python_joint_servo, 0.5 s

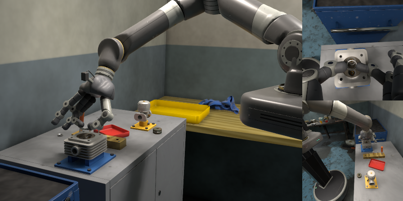R joints 14 61 54 93 -30 46 4, 566 377 116, -16 53 -83, 96 28 0, 19, tips 0 -24 158, 30 96 176, 0 18 160, -30 102 173. Torso joints 886. Camera -292 917 436, 70 -68 -22, -69 -72 2
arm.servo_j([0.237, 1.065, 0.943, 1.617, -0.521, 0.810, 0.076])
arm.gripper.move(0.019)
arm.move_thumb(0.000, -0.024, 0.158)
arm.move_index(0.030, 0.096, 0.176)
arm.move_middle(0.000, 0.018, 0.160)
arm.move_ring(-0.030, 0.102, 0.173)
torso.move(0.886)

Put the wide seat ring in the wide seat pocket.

arm.servo_j([0.298, 1.169, 0.994, 1.606, -0.488, 0.794, -0.007])
arm.gripper.move(0.004)
arm.move_thumb(0.000, -0.020, 0.156)
arm.move_middle(0.000, 0.011, 0.157)
arm.move_ring(-0.030, 0.102, 0.174)
